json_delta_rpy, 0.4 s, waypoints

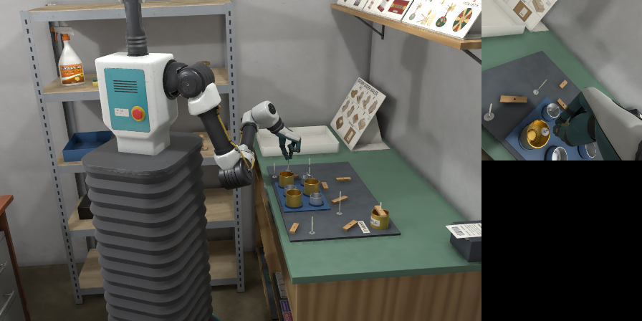R 392 -390 145, 0 0 -100, 59 -81 0, 0, tips 15 38 125, 17 51 126, 7 44 72, -10 40 65, -21 39 58. Base. Camera -1357 -825 850, 87 32 -37, 33 -94 -3

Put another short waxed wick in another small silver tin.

{"arm": {"position": {"x": -73.6, "y": -21.8, "z": -15.8}, "rotation": {"roll": 0.3, "pitch": 0.2, "yaw": -1.5}, "thumb": {"thumb_x": 0.4, "thumb_y": 3.2, "thumb_z": -0.9}, "index": {"index_x": -0.5, "index_y": 1.8, "index_z": -0.6}, "middle": {"middle_x": 0.0, "middle_y": 0.0, "middle_z": -0.1}, "ring": {"ring_x": 0.0, "ring_y": 0.1, "ring_z": -0.1}, "little": {"little_x": 0.2, "little_y": 0.0, "little_z": -0.1}}, "base": {"forward": -0.1, "left": 0.0, "turn_left": 0.0}}
